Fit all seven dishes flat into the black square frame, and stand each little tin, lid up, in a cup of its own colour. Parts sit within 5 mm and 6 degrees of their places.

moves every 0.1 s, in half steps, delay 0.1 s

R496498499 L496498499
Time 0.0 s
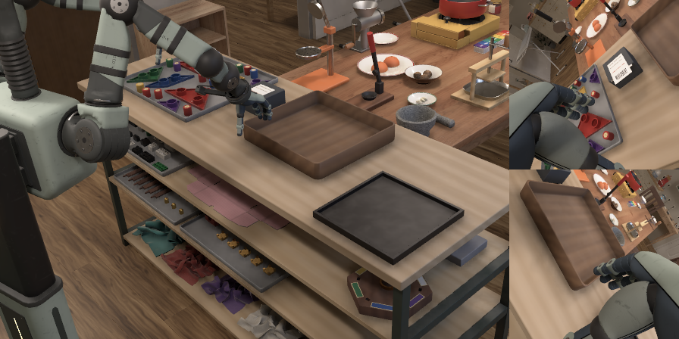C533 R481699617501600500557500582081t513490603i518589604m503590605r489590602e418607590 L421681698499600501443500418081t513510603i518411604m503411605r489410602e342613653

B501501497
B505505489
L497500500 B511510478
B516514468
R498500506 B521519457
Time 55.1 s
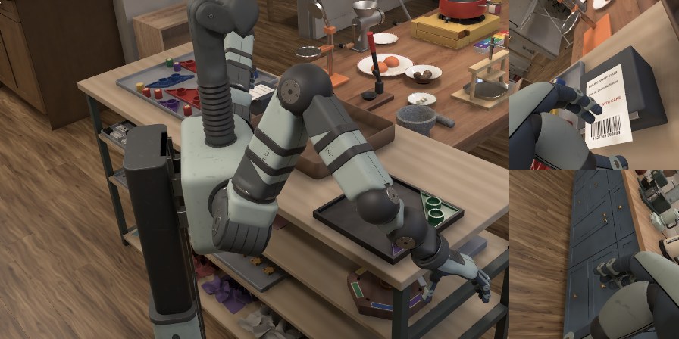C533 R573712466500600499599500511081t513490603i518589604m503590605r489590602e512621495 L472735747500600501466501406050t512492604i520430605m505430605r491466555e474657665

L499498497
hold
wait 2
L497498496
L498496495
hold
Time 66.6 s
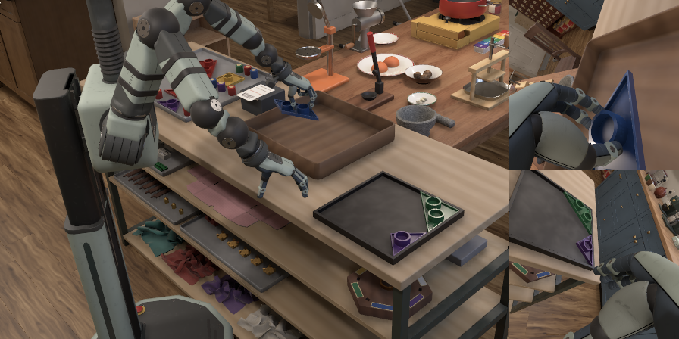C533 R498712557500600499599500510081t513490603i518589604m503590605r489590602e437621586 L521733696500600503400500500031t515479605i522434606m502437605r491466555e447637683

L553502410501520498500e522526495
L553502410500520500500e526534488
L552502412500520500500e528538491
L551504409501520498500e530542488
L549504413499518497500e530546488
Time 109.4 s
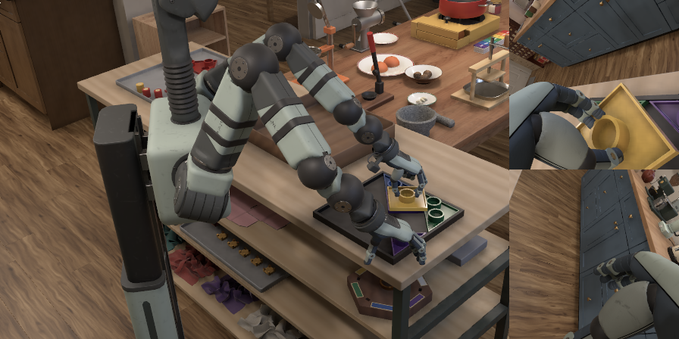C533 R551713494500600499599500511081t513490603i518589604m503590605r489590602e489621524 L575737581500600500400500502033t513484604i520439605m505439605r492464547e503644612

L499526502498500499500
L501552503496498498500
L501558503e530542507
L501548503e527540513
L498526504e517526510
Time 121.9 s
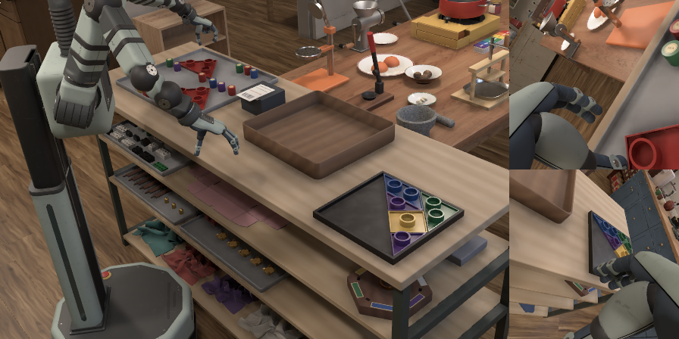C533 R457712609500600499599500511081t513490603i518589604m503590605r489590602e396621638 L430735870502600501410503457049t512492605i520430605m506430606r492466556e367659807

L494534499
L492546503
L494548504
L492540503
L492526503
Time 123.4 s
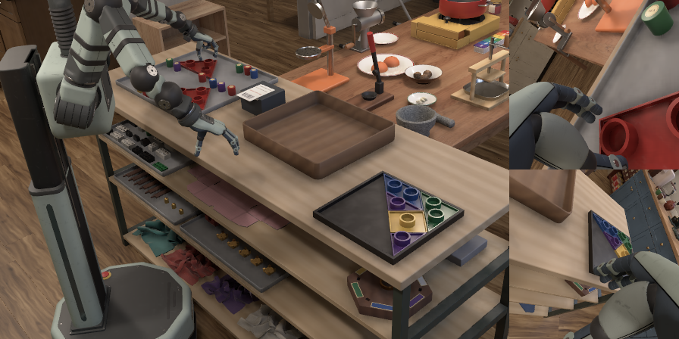C533 R457712609500600499599500511081t513490603i518589604m503590605r489590602e396621638 L428754871502600501409502458049t512492605i520430605m506430606r492466556e369672811

L499514497
hold
L497496496501500498500
hold
hold
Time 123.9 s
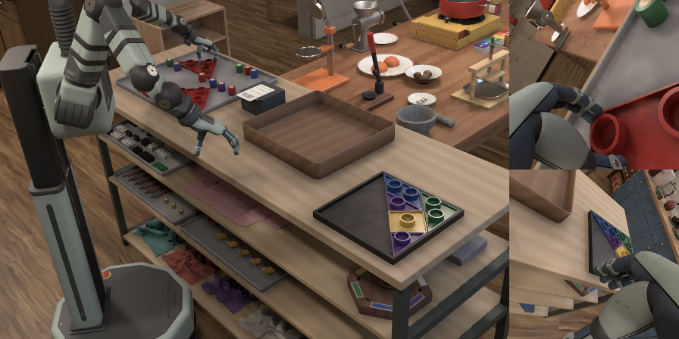C533 R457712609500600499599500511081t513490603i518589604m503590605r489590602e396621638 L428756871502600502409503458049t512492605i520430605m506430606r492466556e369673811

Lt501494500i498506500m498506500
L499498497t502481500i499507501m497508501
Lt502478499i500513498m498513497
Lt504471492i500513498m499513496
Lt504469489i500513498m500513496
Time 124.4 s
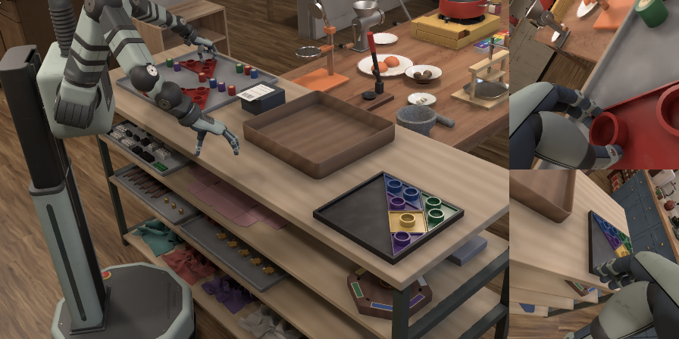C533 R457712609500600499599500511081t513490603i518589604m503590605r489590602e396621638 L429757871502600502409503458031t514481605i520435606m503438605r492466556e369673811

Li500513497m501512495
hold
Lt502472489i499515497m501513495
hold
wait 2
L497488496
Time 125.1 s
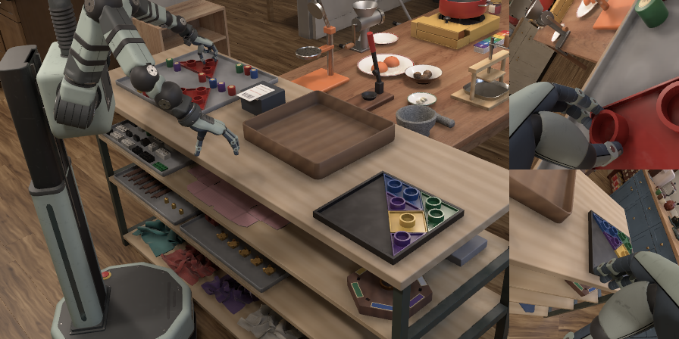C533 R457712609500600499599500511081t513490603i518589604m503590605r489590602e396621638 L429756871502600502409503458031t515479605i521434605m503438604r492466556e369673811

L497480496
L499468497
L500458496
L500448496
L498442495
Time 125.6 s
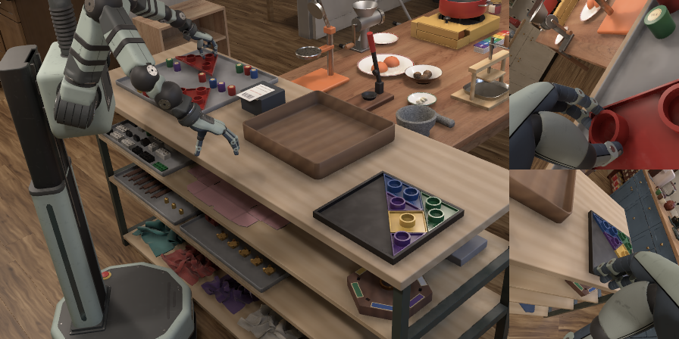C533 R457712609500600499599500511081t513490603i518589604m503590605r489590602e396621638 L429747871503600502409503458031t515479605i521434605m503438604r492466556e368667810

L500432491
L502426481
L512430451
L522442420
L525462401499502502500
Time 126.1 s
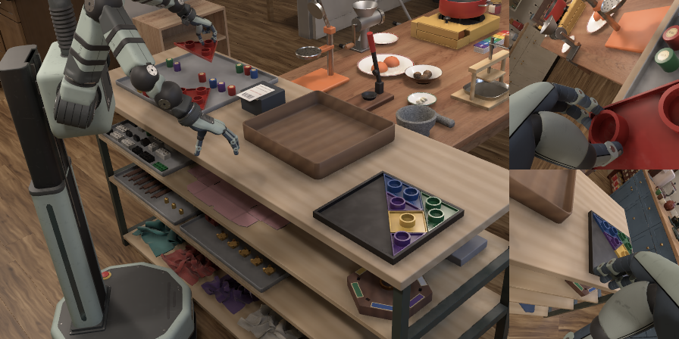C533 R457712609500600499599500511081t513490603i518589604m503590605r489590602e396621638 L432730858503600502410504457031t515479605i521434605m502438604r492466556e366650803

L526478395e526436450
L524490394e537442445
L525492392e529452447
L523490391e519460451
R496498498 L521488390498500499500
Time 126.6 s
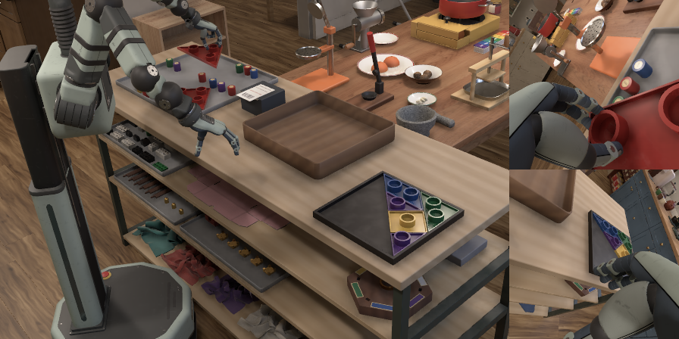C533 R458712609500600499599500511081t513490603i518589604m503590605r489590602e396621638 L439728832502600502409503458031t515479605i521434605m502438604r492466556e372635789

L519490390
L519492390497502501500
L517494389
L516496391
L515496390498500499500
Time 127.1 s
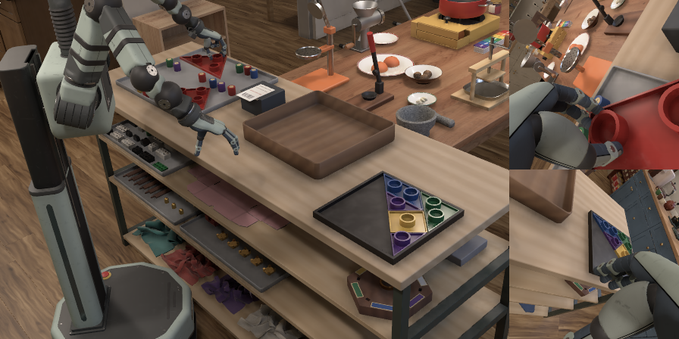C533 R457712609500600499599500511081t513490603i518589604m503590605r489590602e395621638 L444727802503600501409503458031t515479605i521434605m502438604r492466556e377627775

L513496389
L511498388
L511500388497502501500
L510500390
L508502391
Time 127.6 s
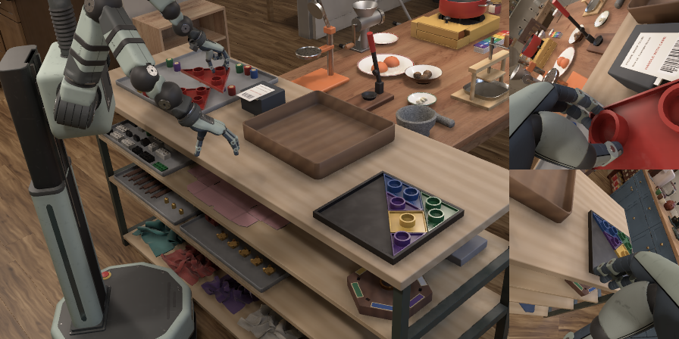C533 R457712609500600499599500511081t513490603i518589604m503590605r489590602e395621638 L448728769503600499409502459031t515479605i521434605m502438604r492466556e383622755

L506502390e520498425
L506502390498500499500e515502427
L503502391e512506419
L503506391e509510420
L501506390e511512443
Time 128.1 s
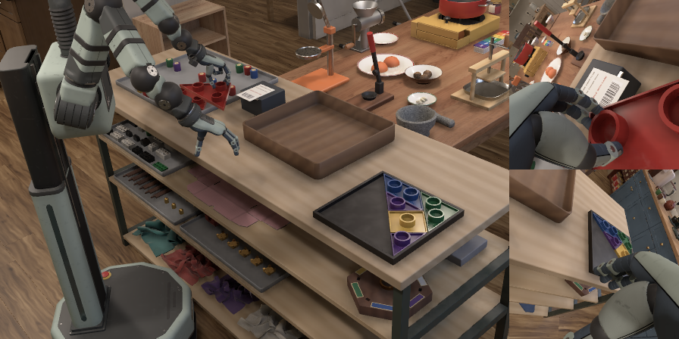C533 R457712609500600499599500511081t513490603i518589604m503590605r489590602e395621638 L450730739503600499409502459031t515479605i521434605m502438604r492466556e387623733

L500508394e517514473
L499506404e524516487
L499506422497500501500e526518492
L498506439e526518497
L496506456498500499500e522516500
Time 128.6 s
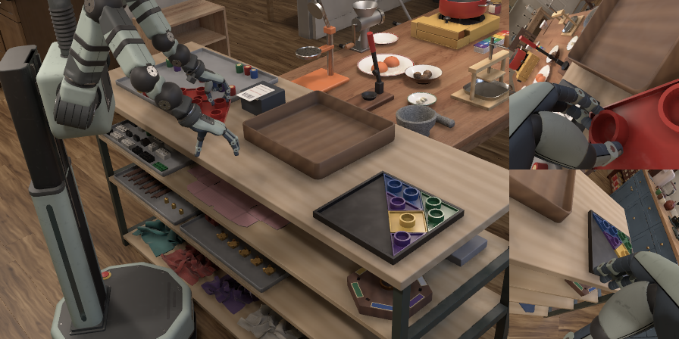C533 R457712609500600499599500511081t513490603i518589604m503590605r489590602e396621638 L450732716503600498409502459031t515479605i521434605m502438604r492466556e392627728

L497502479e515510501
hold
hold
hold
hold
